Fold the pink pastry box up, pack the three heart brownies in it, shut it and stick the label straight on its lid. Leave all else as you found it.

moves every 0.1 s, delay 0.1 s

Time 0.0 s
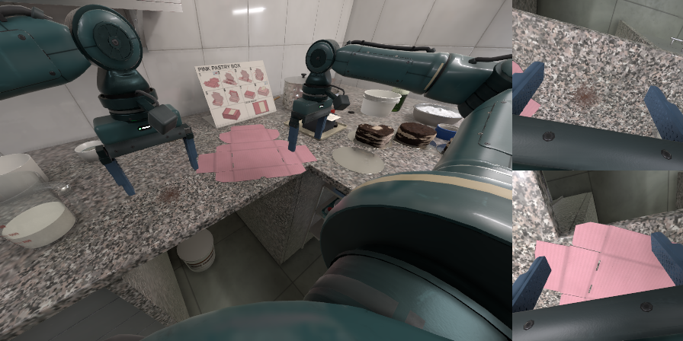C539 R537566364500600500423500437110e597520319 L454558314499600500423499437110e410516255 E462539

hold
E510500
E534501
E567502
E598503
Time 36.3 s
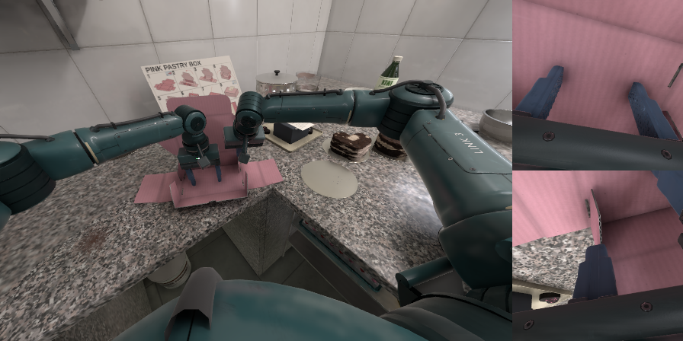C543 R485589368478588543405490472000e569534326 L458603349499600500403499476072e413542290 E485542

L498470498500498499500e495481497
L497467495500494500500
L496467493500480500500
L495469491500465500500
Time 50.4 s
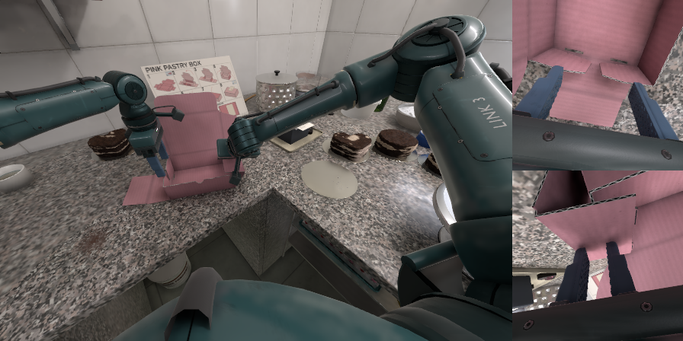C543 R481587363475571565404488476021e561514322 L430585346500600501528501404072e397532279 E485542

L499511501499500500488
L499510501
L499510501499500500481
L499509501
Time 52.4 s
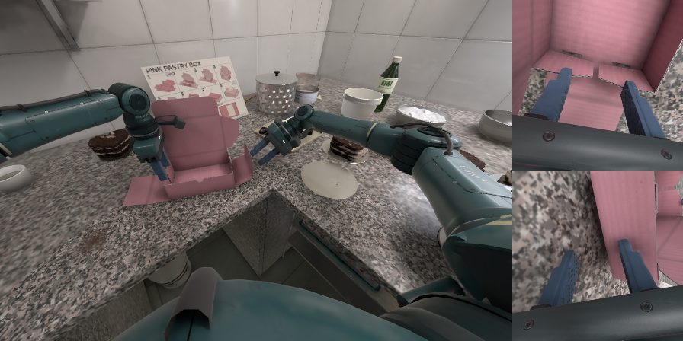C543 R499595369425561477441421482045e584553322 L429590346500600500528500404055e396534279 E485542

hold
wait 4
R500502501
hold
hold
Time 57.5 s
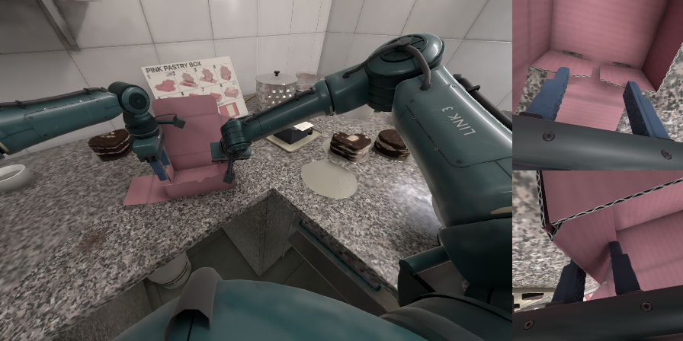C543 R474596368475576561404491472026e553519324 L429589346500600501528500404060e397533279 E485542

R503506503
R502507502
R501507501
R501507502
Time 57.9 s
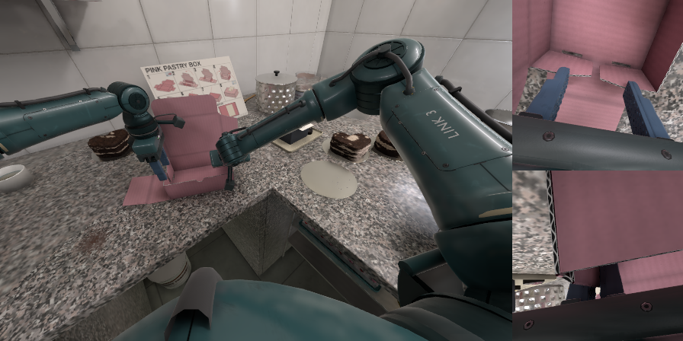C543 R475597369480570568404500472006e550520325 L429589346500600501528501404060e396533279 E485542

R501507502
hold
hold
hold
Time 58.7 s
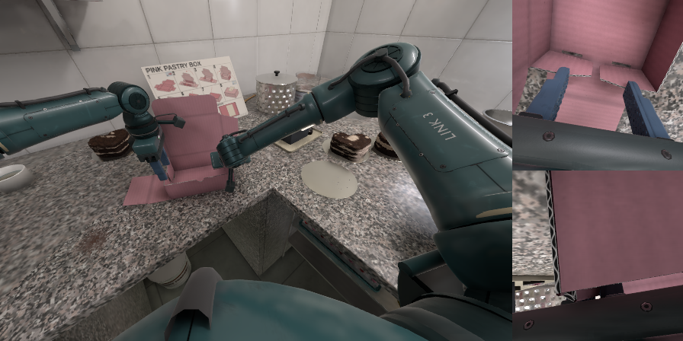C543 R475599370480570569404500472007e550523326 L429590346500600501528501404060e396533279 E485542

R501518501
R501516501
hold
hold
R501512501
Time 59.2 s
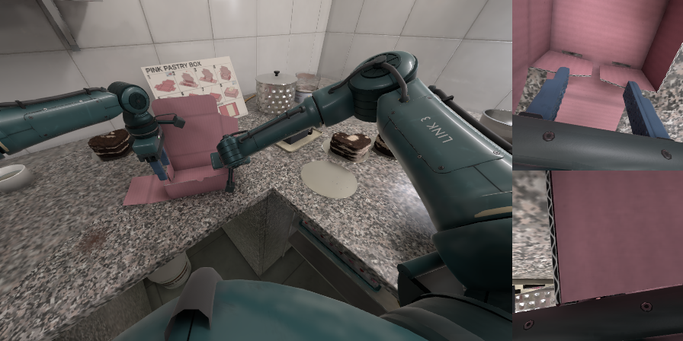C543 R475600370480571568404500472007e551524326 L429589346500600501528501404060e396533279 E485542

R501509501e504509502
R501508501e504509502
Re501508502
hold
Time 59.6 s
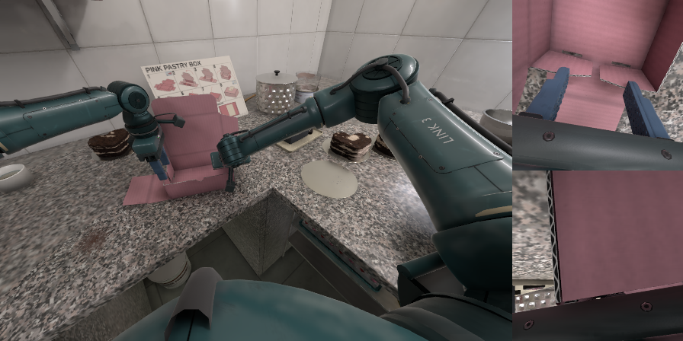C543 R476600369480571567404500472007e552525326 L429589346500600501528500404060e396533279 E485542

hold
L499499500
L497490498500503500490
L487485497502517499500
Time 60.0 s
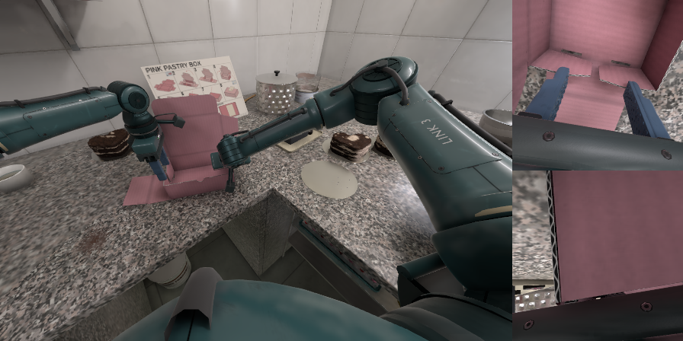C543 R476600369480571567404500472007e552526326 L429588345500600500527500404059e396532278 E485542

L474487495503533498500
L467492494504540498500
L467496494504541498500
L467501494504541497500
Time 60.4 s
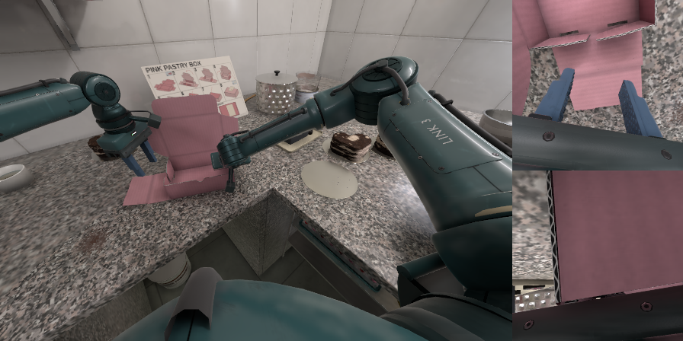C543 R476600369480571567404500472007e552526326 L418583343504600504480505402050e390532272 E485542

L467506493504541497500
L469512492504541498500e485508481
L473517493505541498500e488509485
L481525496504541498500e493514491
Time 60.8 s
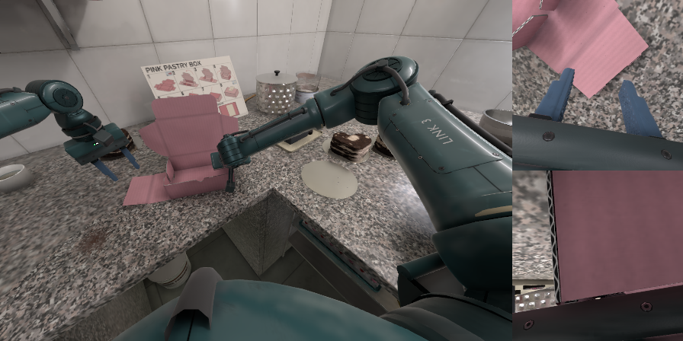C543 R476600369480571567404500472007e552526326 L403588338512599506421514440050e381537262 E485542

L491529498504538498500e497514496
L497520500502523499500
L499507500501508500500
hold
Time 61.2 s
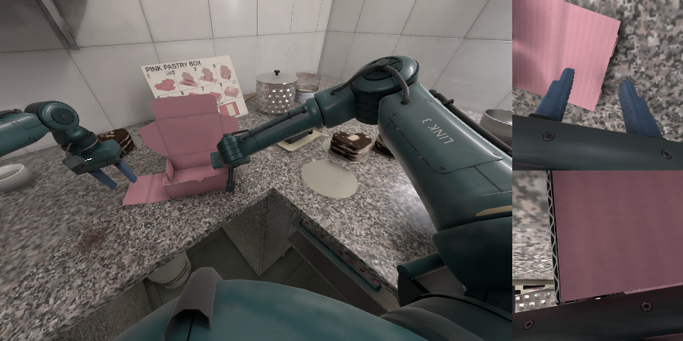C543 R476600369480571567404500472007e552525326 L400595338516599505406517472050e380541261 E485542

hold
L504512503501500494500
L507522505502501489500
L507518505502500491500
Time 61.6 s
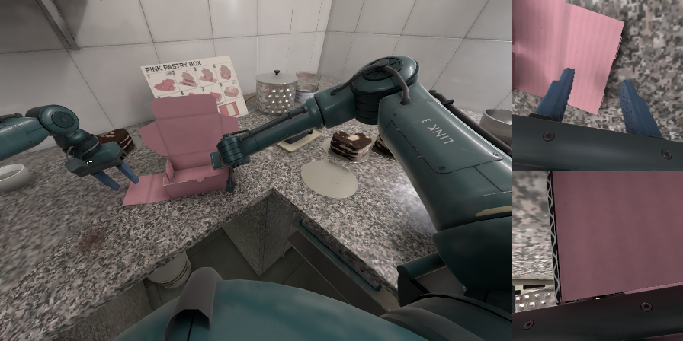C543 R476600369480571567404500472007e552526326 L401598338522597506407523473050e380542261 E485542

L509507504501500496500
L508502503
L506500503500500499500
L505495502
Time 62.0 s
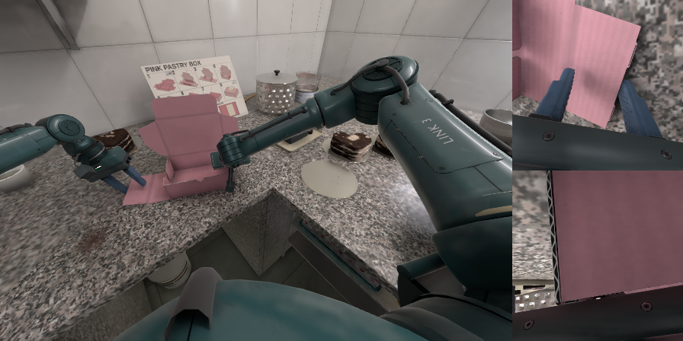C543 R476600369480571567404500472007e552526326 L405601340528596508408529474050e380546261 E485542

L506491502501500498500
L509488503500500499500
L512488504499501502500
L517492505498501508500
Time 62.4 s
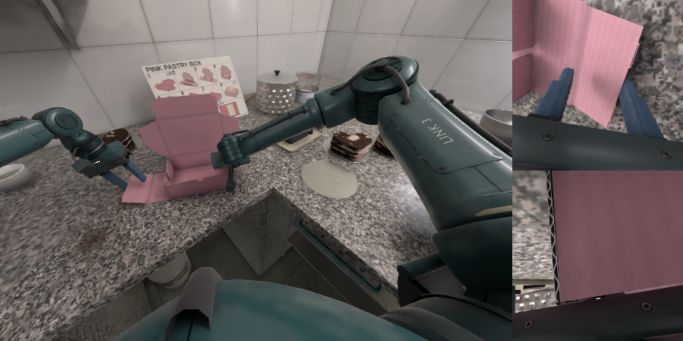C543 R476600369481571567404500472007e553526326 L406597340528596508408529473051e381544262 E485542

L519499505496501514460
L515507504495500517460
L508513502495500517460e516491518
L503510502497500511463
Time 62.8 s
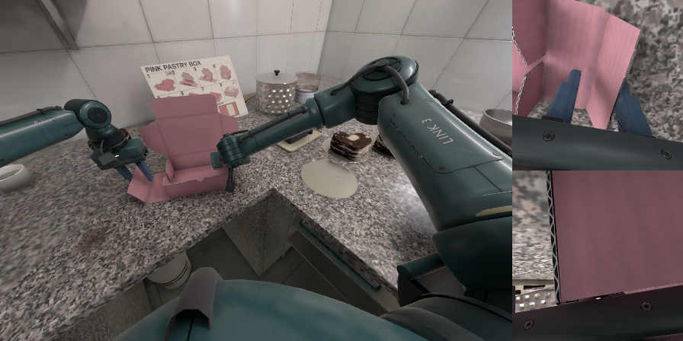C543 R476600369480571567404500472007e552526326 L412598342503600501404504472028e387540270 E485542

L501504501499500504500
hold
hold
hold
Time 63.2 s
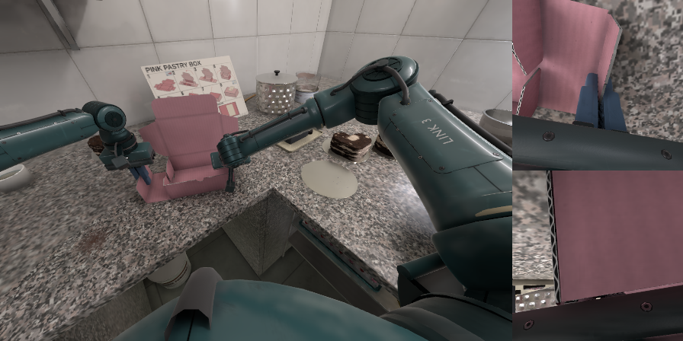C543 R476600369480571567404500472007e552526326 L413598342500600500404500472002e388539272 E485542

L498501501
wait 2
L500491501
L502481502
L507476503
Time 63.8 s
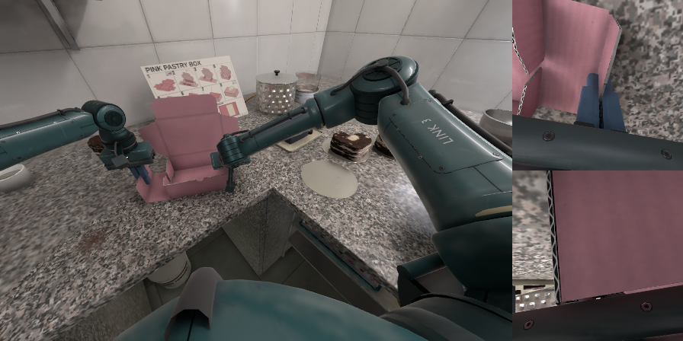C543 R476600369480571567404500472007e552526326 L413597342500600500404501472001e388539272 E485542

L513476504
L519478506
L523482507
L525488507
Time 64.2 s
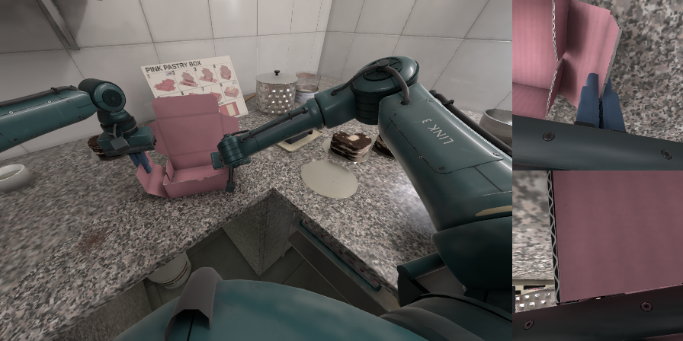C543 R476600369480571567404500472007e552526326 L420585344500600500404500472001e393533276 E485542

L523493506500501500512
L514498504
L505500502
hold
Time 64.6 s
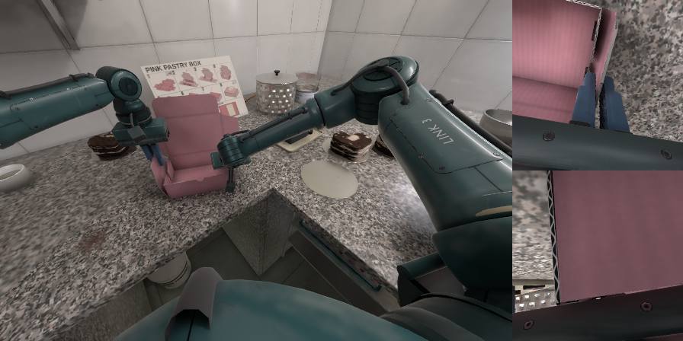C543 R476600369480571567404500472007e552526326 L427582346499600500404499472011e396533278 E485542

L498501500500500498527
L487499497502500492500
L474496495504500485500e472505475
L466493493506500477500
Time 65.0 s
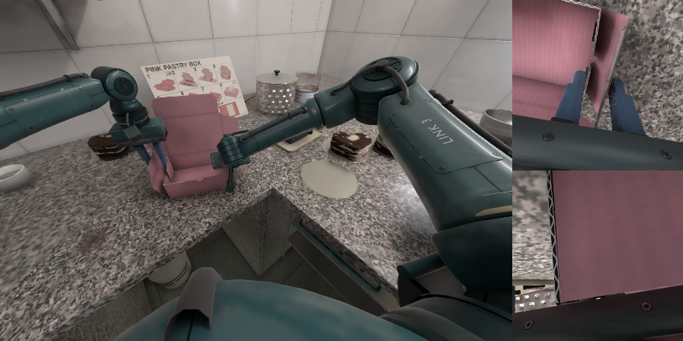C543 R475600369480571567404500472007e552526326 L424582345508600502404508473036e390534273 E485542

L463490492507500472500
L459498490507500472500
L458509490506500475500
L466519492504500482500
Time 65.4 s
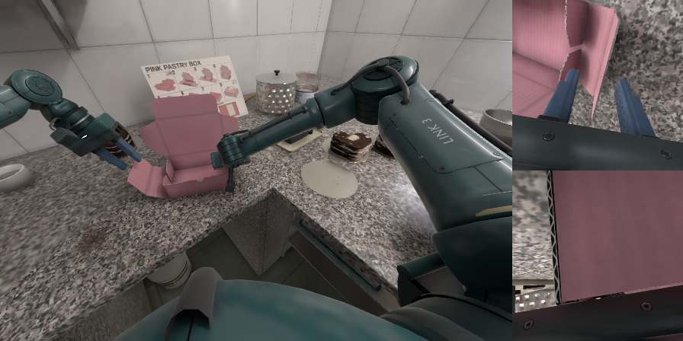C543 R476600369480571567404500472007e552525326 L410579341542590512413543475040e380540261 E485542

L477523495503500488500
L488516498501500493500
L496506500500499498500
hold
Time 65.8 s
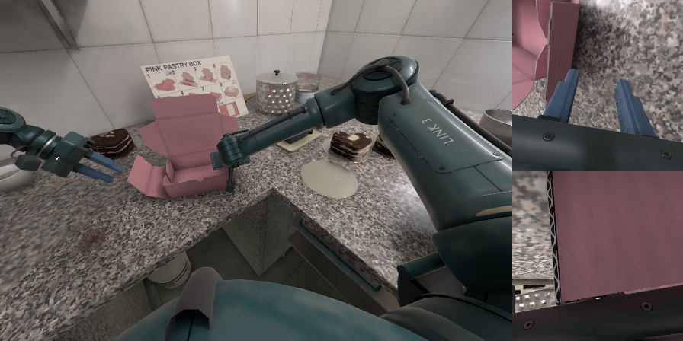C543 R476600369480571567404500472007e552525326 L399586338560579517424562478040e377548255 E485542

hold
L511512507502500490503
L524522513505500481504e506521507
L532522514504500483500
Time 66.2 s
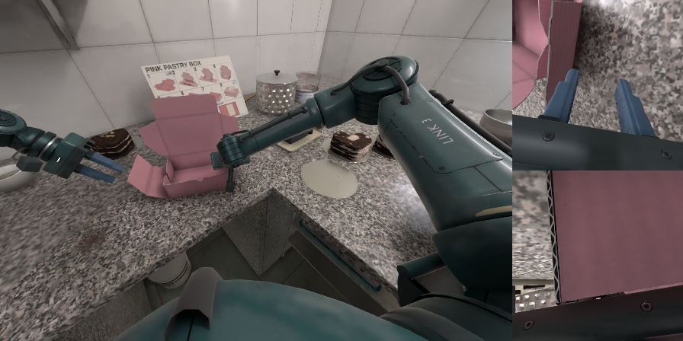C543 R476600369480571567404500472007e552526326 L400588339564575518428566479043e377550255 E485542

L535514512503500489500
L535506508502500494500
L532500505
L526493503499500503500
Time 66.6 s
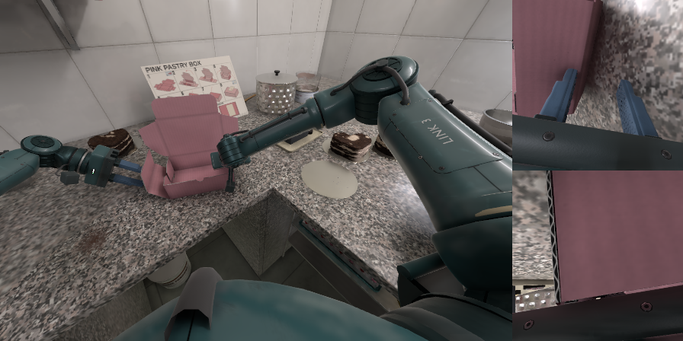C543 R476600369480571567404500472007e552526326 L415594344577561522442580483044e380557258 E485542

L522490501497500509496
L521492503499496518500e497478502
L519494507503492524500e496472500
L516496510507490525500
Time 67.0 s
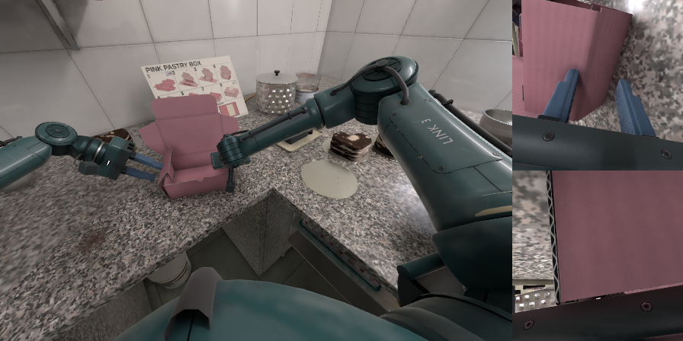C543 R476600369480571567404500472007e552526326 L425590346567571523432571480041e379552259 E485542

L514499512509490525497
L509503511510491524500
L502506509511492522500
L499509509512493519500
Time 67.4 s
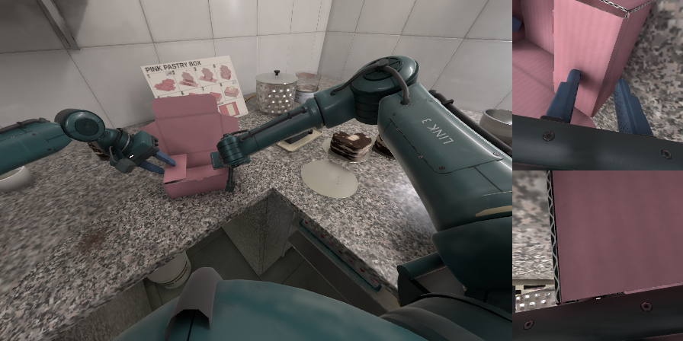C543 R476600369480571567404500472007e552526326 L431589350531586541413543475038e380542261 E485542

L499509508512494516500
L499506506508497509500
hold
hold
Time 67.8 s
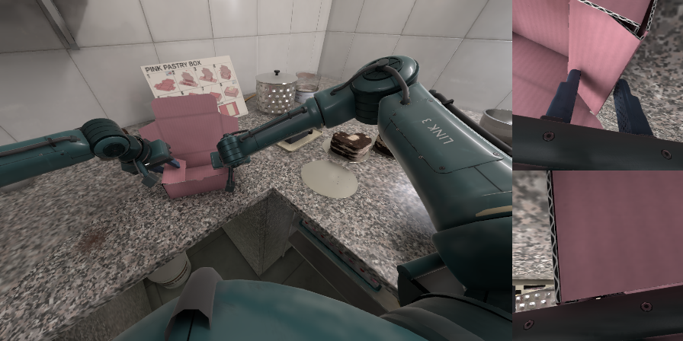C543 R476600369480571567404500472007e552525326 L431592352508583556407527473038e381540263 E485542

hold
L497507504505498510495
L496511506510497519487
L495515507510497521500
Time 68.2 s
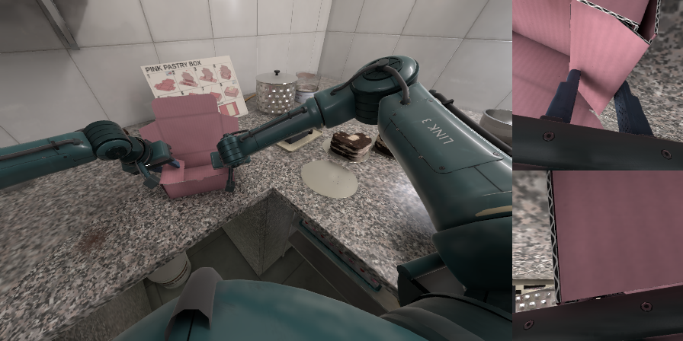C543 R476600369481571567404500472007e552526326 L430592353502581559406522474037e382540264 E485542

L493519508508498519490
L496511505505500511483
L497506501
L496505500
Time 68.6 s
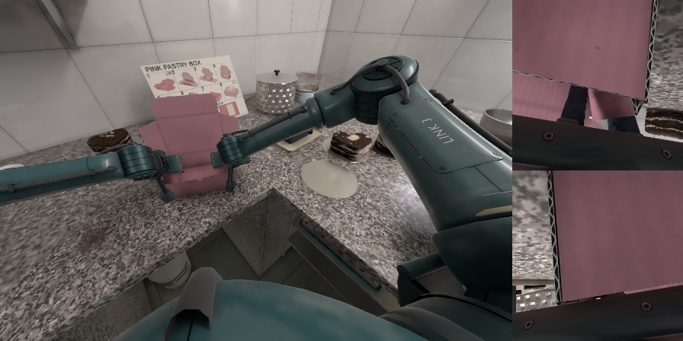C543 R476600369481571567404500473007e552526326 L428597355481571568404500472013e385543268 E485542

L498506501
L498505501499500500497
hold
L498505501
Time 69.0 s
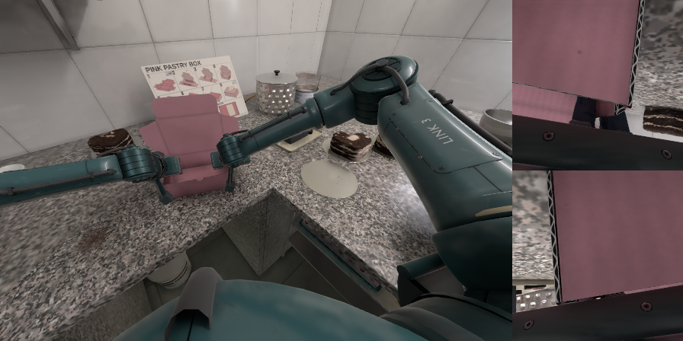C543 R476600369481571567404500473007e552526326 L427597355480570568404500472006e385543268 E485542

hold
hold
L498505501500501499509
hold
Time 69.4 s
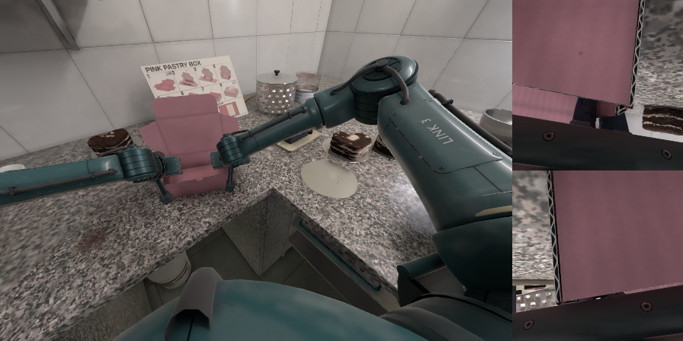C543 R476600369481571567404500473007e552526326 L427597355479570568404499472005e385543268 E485542

L499508501
L499514500499500499500e500503500
L499518500e501504501
L499519500
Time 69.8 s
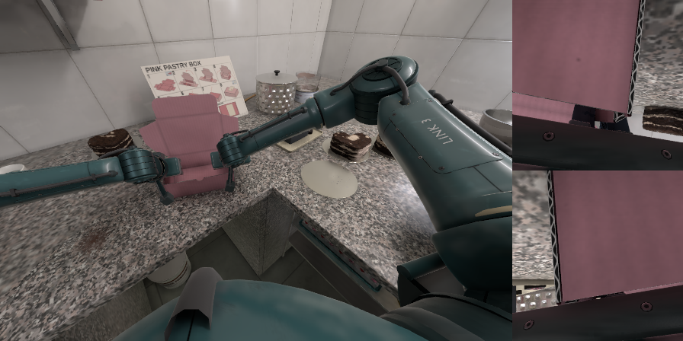C543 R476600369481571567404500473007e552526326 L427598355480570569404500472007e385543268 E485542

L499518501
hold
L499515501
hold
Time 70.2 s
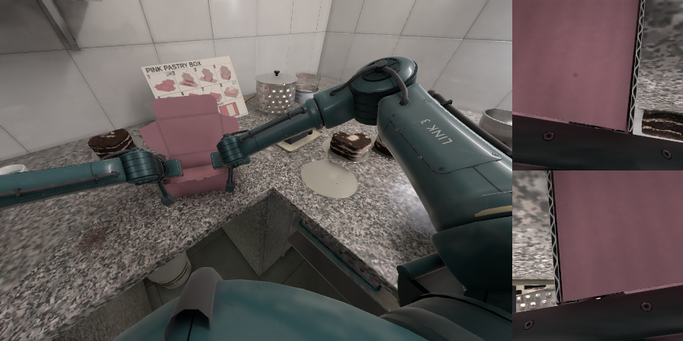C543 R476600370481571567404500473007e552526326 L427600355480571568404500472007e385543269 E485542

L499513501
L499509501
L499507501
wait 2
R502501500501500500500 L500500501
R504495499 L503494500
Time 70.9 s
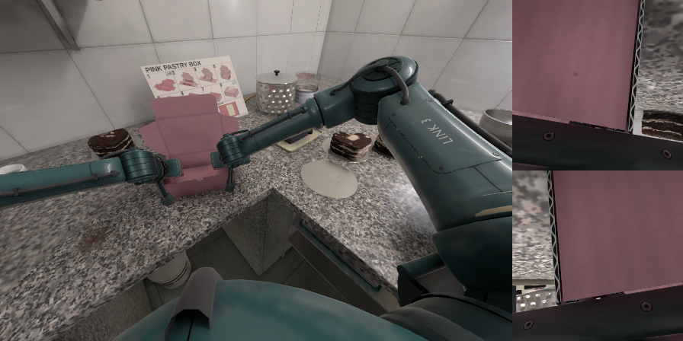C543 R476600369481572567404500473007e552525326 L427600355480571567404500472007e385543268 E485542

R513491496 L511490496
R521491492e520489497 L520489491
R525496491 L524494489
R524500491 L523499490e508497509
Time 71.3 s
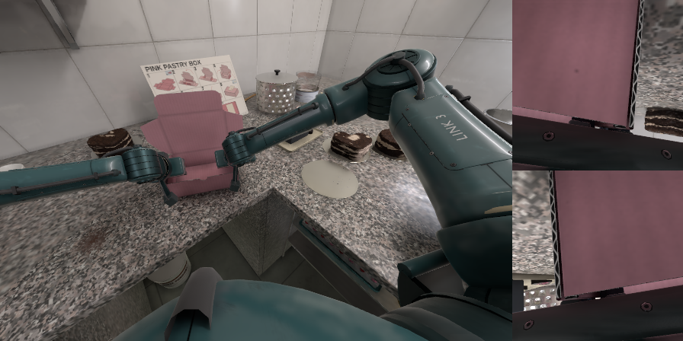C543 R481596367480571568404500473007e558522325 L432596352480571568404500472007e386542269 E485542

R519501494 L518500493
R512501496 L511500495
R506501498 L505501497
hold
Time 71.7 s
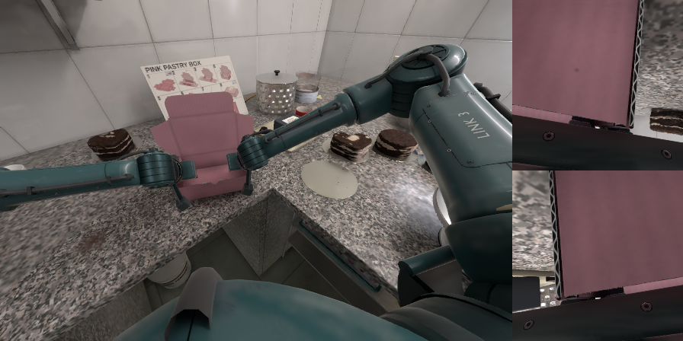C543 R489597364480571568404500472007e565522324 L440597349480571568404500472007e390542273 E485542

hold
B500500501
B504497509
B512491524
B522484541
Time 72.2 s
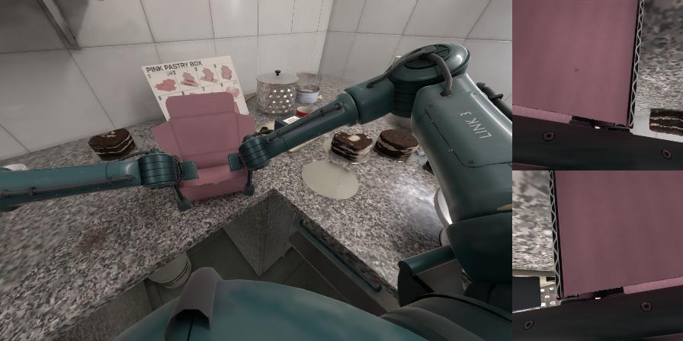C543 R489597364480571568404500472007e565522324 L440596349480570568404500472007e390542273 E485542

B529480555
B533477563
B534477565
B533477563
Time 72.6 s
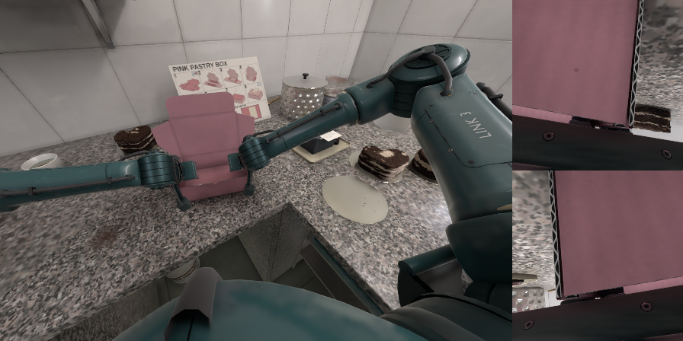C543 R489597364480571568404500472007e565522324 L440597349480571568404500472007e390542273 E485542

B529480556
B523484545
B515490530
B507495514
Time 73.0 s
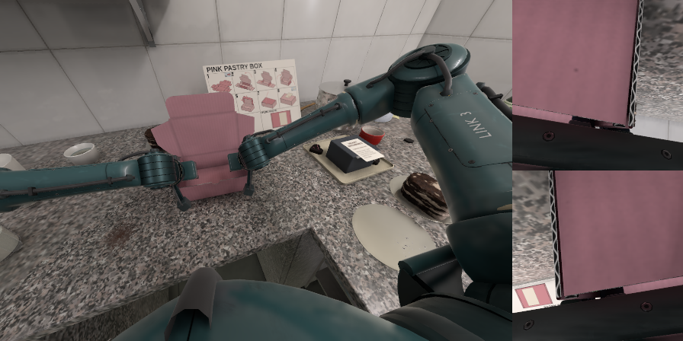C543 R489597364480571568404500472007e565521325 L440597349480571568404500472007e390542272 E485542

hold
hold
L500499499
hold
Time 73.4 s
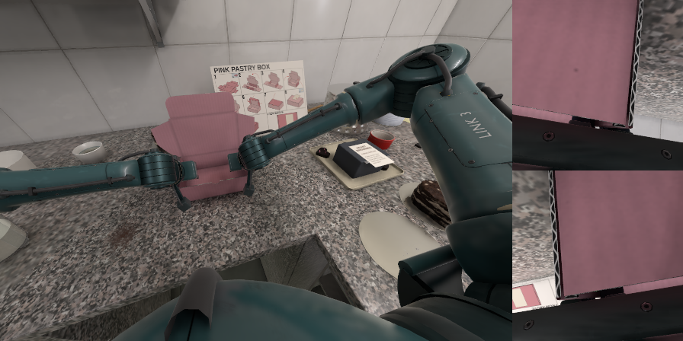C543 R489597364480571568404500472007e565522324 L440597349480571568404500472007e390542273 E485542

hold
hold
R501504500 L500504500
R501508500 L500508499
R501509500 L499508499
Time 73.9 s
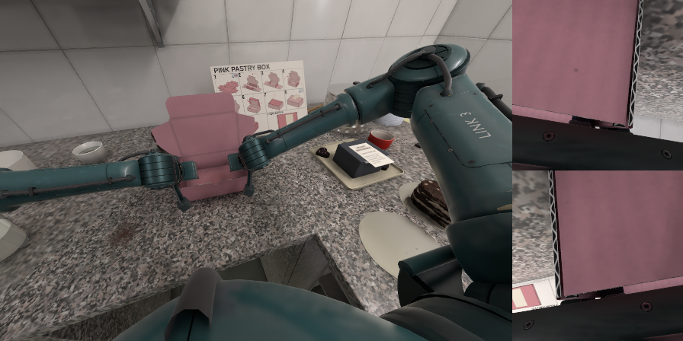C543 R489597364480571568404500472007e565522324 L441597349480571568404500472007e390542273 E485542

R501507501500500500524 L499505500500500500524
L500503500
L500502500
hold
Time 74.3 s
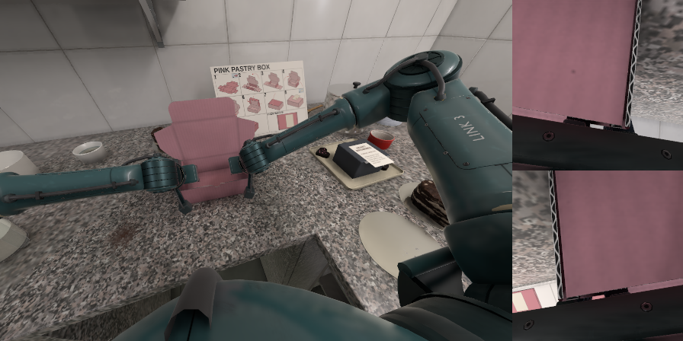C543 R489600364481571568404500473016e565524325 L440600349479571568404499472017e390544273 E485542

hold
hold
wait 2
R500497499 L501497499
R500491497 L501491497
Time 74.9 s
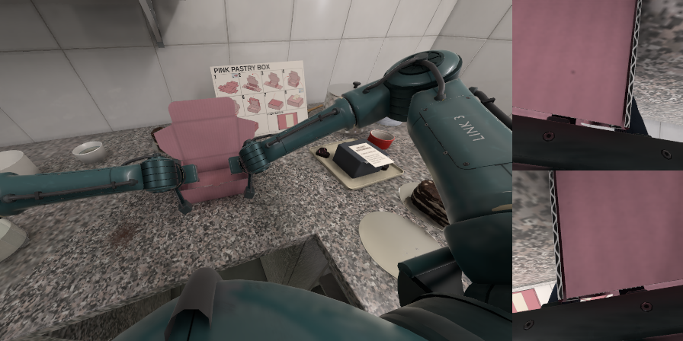C543 R490600364481571568404500473031e565524325 L440600349480571568404500472031e390544273 E485542

R501479492 L503478492
R504468485e509478492 L504468485e495482494
R506463479e511474489 L506464478e494479493
R508464474499500499500e513475488 L506464473499500500500e494479492
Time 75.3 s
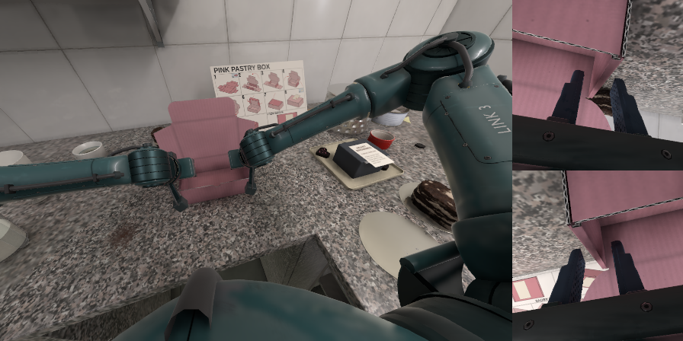C543 R491589359480571568404500472031e568518322 L442589344480571568404500472031e388539271 E485542

R515471467493500498500e519477486 L503471464493500498500e492481487
R523478466489500497500e526481483 L497478458488500497500e487483482
R532484487492500497500 L480486462487500497500e480490471
R537489514496499498500 L463494471488500497500e473498459
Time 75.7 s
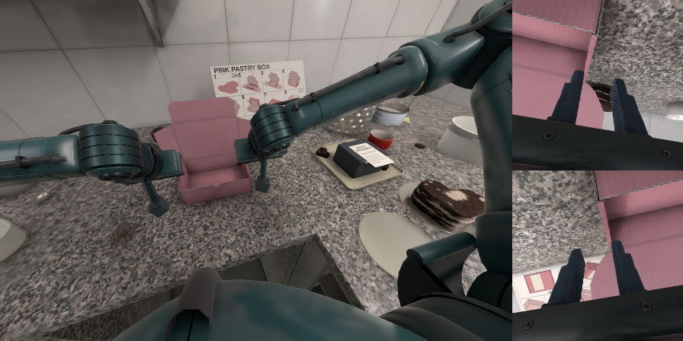C543 R499577346482578561404500472031e577508316 L442577328483578560404500473031e384531266 E485542

R541496527494495497500 L455497476489500497500e472503453
R543500528491491496531 L454496476490500498500e476504452
R544501527490489495500 L454496475490500498500e481503452
R545502527490488494500 L454496476490499498500
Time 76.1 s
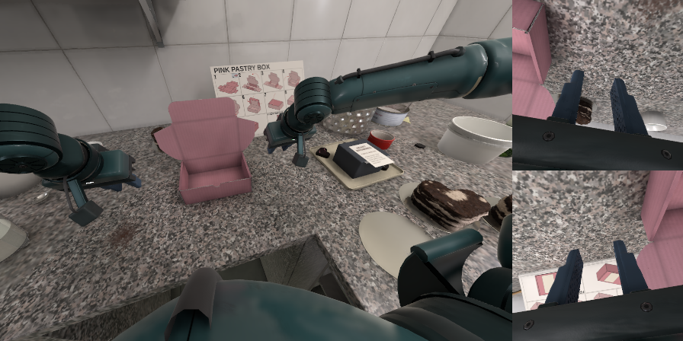C543 R517575357481584551407501463039e596511309 L423575316487588547404500473031e373531246 E485542

R545502527490487494500 L454496476490499498500
R545502527490487494500 L458497477490500498500
R545501527490487493500 L474498486493500499500
R545501527490488493500 L491499496
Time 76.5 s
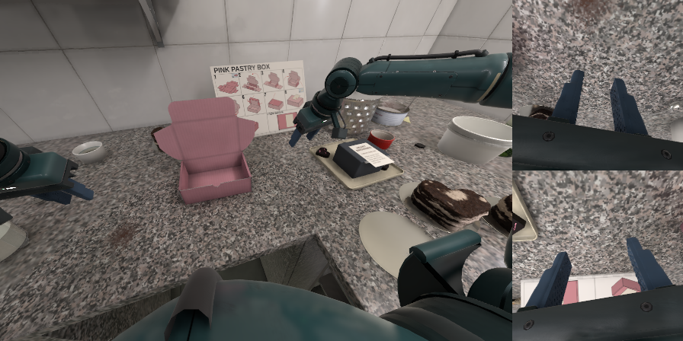C543 R537576369481592533416502446062e606518304 L405573305491594534404500473031e368534227 E485542

R545502528490488494500e494503507
R544504527491488495500e489502511
R537513523494492496500e491507510
R530522519497496497500e494510508
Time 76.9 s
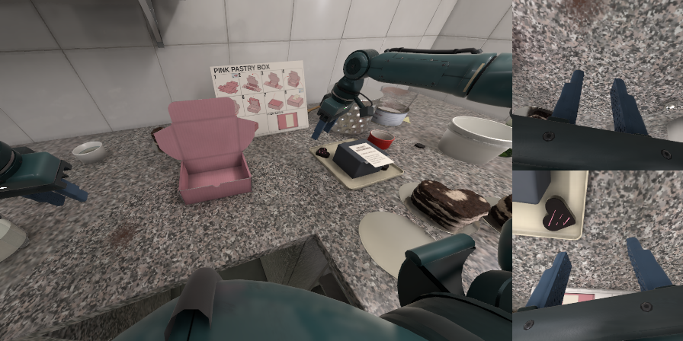C543 R557577381484597516427499432062e603520307 L404573305490594533404500472031e368534226 E485542

R517516511
hold
R500500500
hold
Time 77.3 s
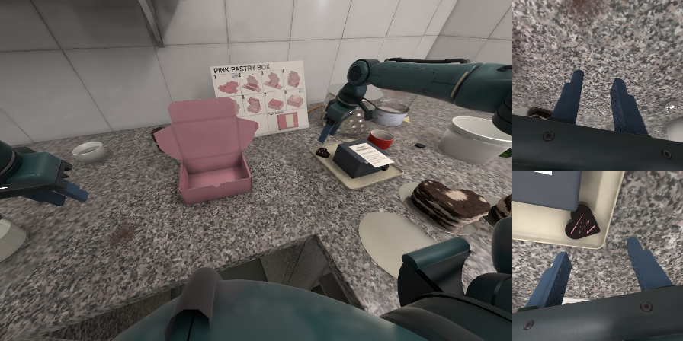C543 R563583385485598515428500430062e602523309 L404573305490594533404500472031e368534226 E485542

hold
hold
R501499500
R501498499 L500499500
hold
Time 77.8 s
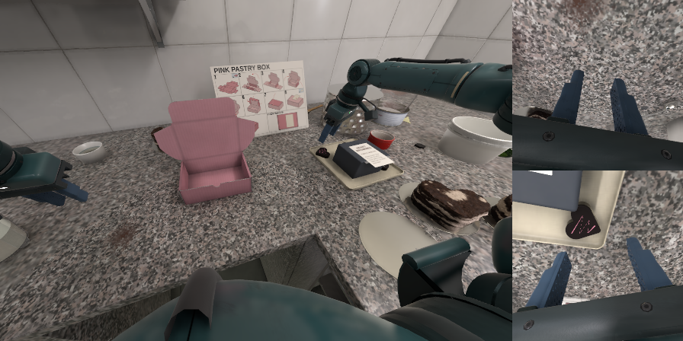C543 R563583385486598515428500430062e602523309 L404573305490594533404500472031e368534226 E485542

hold
hold
R503513505500493500500
R506526510500486500500
R507531511500485500500 L500500500
